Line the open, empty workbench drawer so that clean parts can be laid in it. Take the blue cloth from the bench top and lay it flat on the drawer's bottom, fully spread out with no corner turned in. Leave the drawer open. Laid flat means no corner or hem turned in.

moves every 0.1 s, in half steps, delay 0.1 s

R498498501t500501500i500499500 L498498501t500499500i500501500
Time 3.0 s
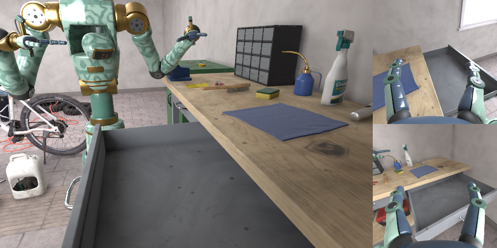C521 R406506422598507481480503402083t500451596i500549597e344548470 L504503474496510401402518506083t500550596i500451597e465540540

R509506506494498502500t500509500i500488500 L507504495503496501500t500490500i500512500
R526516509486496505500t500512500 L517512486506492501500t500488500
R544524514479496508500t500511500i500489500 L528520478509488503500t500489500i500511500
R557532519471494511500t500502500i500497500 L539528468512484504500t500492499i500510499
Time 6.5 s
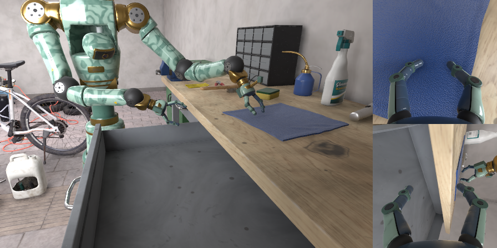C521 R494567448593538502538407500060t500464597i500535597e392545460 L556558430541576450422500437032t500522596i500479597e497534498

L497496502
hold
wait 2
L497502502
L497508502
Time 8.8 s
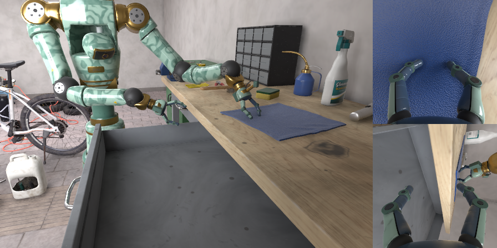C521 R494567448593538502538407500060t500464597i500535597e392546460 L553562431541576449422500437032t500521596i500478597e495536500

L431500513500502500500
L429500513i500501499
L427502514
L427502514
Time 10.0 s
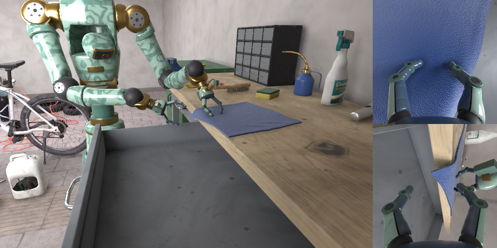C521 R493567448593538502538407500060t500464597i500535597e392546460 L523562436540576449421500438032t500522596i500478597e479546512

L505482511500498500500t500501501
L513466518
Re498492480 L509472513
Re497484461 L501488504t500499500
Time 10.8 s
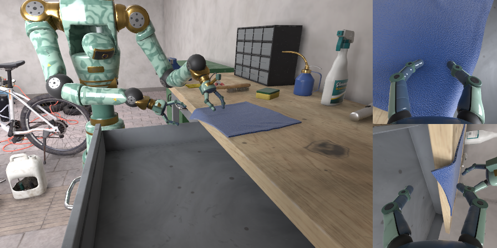C521 R493567448593538502538407500060t500464597i500535597e391542451 L525557438541576449422500438032t500522597i500479597e480545513

R506498501 L537466543500494500500
R514500503501500497500 L554464560500492500500
R524502503 L561476570500492500500e521478534
R533502502499500498500 L563492573500492500500e515480536
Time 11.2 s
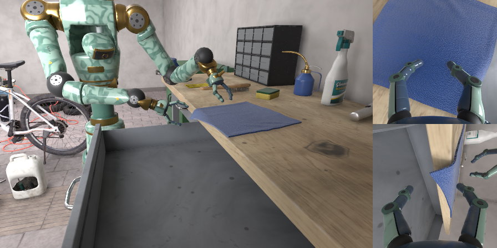C521 R496567448593537502537407500060t500464597i500535597e393540449 L535552448543576451425500434032t500522597i500478597e484543517

R538502503499500498500 L563504570500492500500e509484530
R536500502501500497500 L557516565500492500500e504488524
R531500503 L549526556502492499500
R521498502499500498500 L534530542502494499500
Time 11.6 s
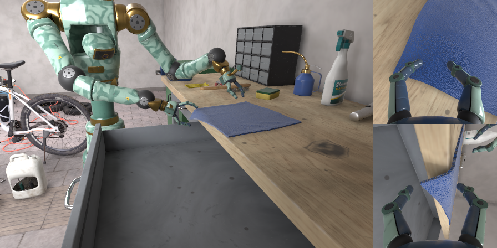C521 R505568448593536502536407500060t500464597i500535597e403535450 L549554463545576454429500430032t500522597i500478597e486539524

R510498500 L522532528
R503498501 L511522516500498500500
L502508506
hold
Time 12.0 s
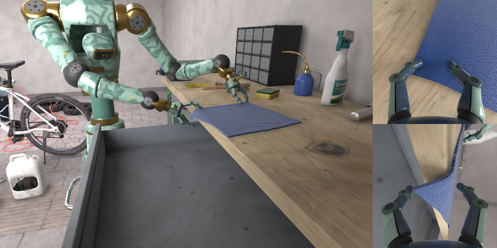C521 R508568448594535502535406501060t500464597i500535597e408532451 L554560468546576455431500428032t500522597i500478597e485539526

hold
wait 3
R495498503
hold
hold
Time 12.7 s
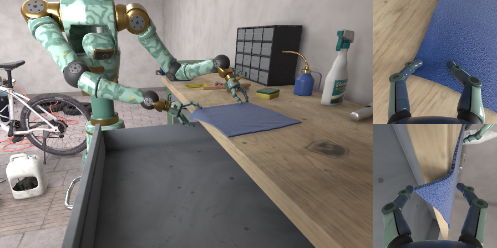C521 R507568448594535502535406501060t500464597i500535597e407532451 L554560468547576455431500428032t500522597i500478597e485539526

R497496502t500502500i500499500
R497492502t500506500i500495500
R496488501
R496486501t500503500i500495500 L498498504
R497488502t500501500i500495500 L498500504
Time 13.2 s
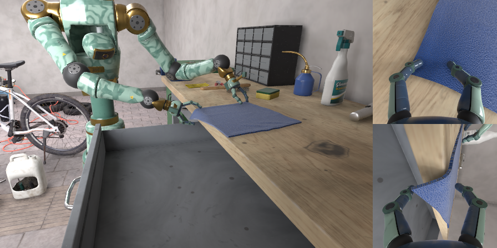C521 R507567448594535502535406501052t500469597i500532597e407532451 L554560468547576455431500428032t500522597i500478597e485539526

R497488502i500495500
R496486501t500496500i500495500 L498500501
R493486500i500495500 L498500501
R491488501i500495500 L498500501
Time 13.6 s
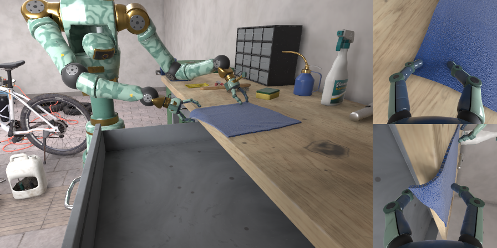C521 R507565448594535502535406501047t500469597i500527597e406533450 L554560468547576455431500428032t500522597i500478597e485539526

R492490503i500495500 L498502504
R491492501i500495500 L498504504
R493494500i500495500
Ri500495500
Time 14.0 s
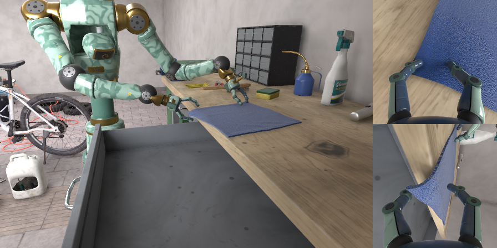C521 R506563448594535502535406501045t500466597i500521597e403534450 L554561469547576455431500428032t500522597i500479597e485539526

Ri500495500
Ri500495500
Ri500495500
Ri500495500
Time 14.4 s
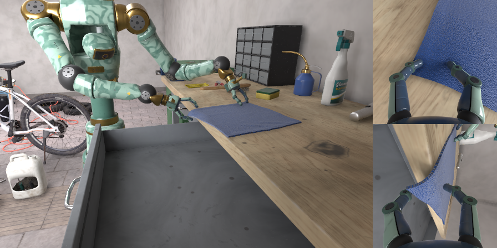C521 R506563448594535502535406501040t500465597i500516597e403534450 L554561469547576455431500428032t500522597i500478597e485539526

Ri500494500
Ri500494500 L496498501t500494500i500506500
Ri500494500 L494500499
Ri500494500 L492502498t500494500
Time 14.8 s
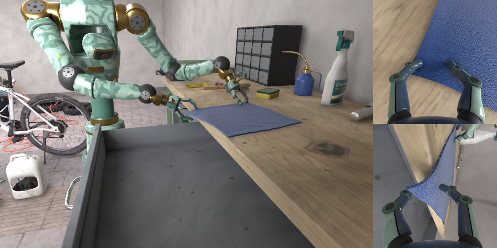C521 R506563448594535502535406501034t500465597i500510597e403534450 L554561469547576455431500428031t500521597i500479597e484539526

Ri500494500 L489502498t500494500i500506500
Ri500494500 L489504498t500494500i500506500
Ri500494500 L489504498t500494500
Ri500494500 L489502498500500500500t500494500i500506500
